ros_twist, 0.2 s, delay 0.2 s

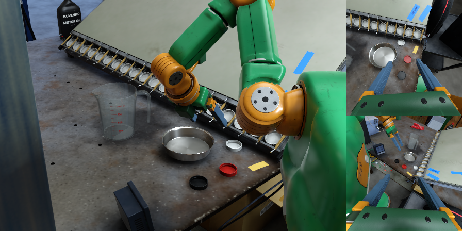R 246 -85 326, 29 75 -60, 95 -27 12, 80. L 322 258 186, 55 -37 -75, -44 -89 12, 68. Camera -499 283 640, 88 6 -48, 8 -100 2

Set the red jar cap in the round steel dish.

right_twist: {linear: {x: 0.000, y: 0.000, z: 0.000}, angular: {x: 0.00, y: 0.00, z: 0.00}}
right_gripper: {position: 0.080}
left_twist: {linear: {x: 0.059, y: -0.078, z: -0.187}, angular: {x: 0.23, y: -0.06, z: -0.28}}
left_gripper: {position: 0.068}
